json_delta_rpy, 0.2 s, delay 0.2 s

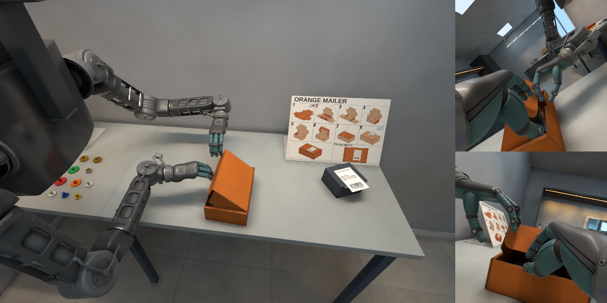R 417 136 955, 66 32 -68, 75 -22 63, 10, tips 15 34 125, 21 60 125, 4 60 125, -13 62 122. L 449 220 996, -2 -51 -86, 10 86 -51, 62, tips 15 -8 124, 21 -85 125, 4 -86 125, -12 -83 122. Base. Camera 511 -482 1607, -1 75 -66, 100 0 -2

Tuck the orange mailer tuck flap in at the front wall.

{"right": {"ring": {"ring_x": 0.2, "ring_y": -2.5, "ring_z": -0.3}}, "left": {"position": {"x": -1.6, "y": -1.6, "z": 22.3}, "rotation": {"roll": 5.0, "pitch": 0.5, "yaw": 1.0}, "grip": 0.39, "thumb": {"thumb_x": 0.0, "thumb_y": -7.0, "thumb_z": 0.0}, "index": {"index_x": 0.0, "index_y": 8.2, "index_z": 0.0}, "middle": {"middle_x": 0.0, "middle_y": 7.0, "middle_z": 0.0}, "ring": {"ring_x": 0.0, "ring_y": 6.9, "ring_z": 0.0}}}
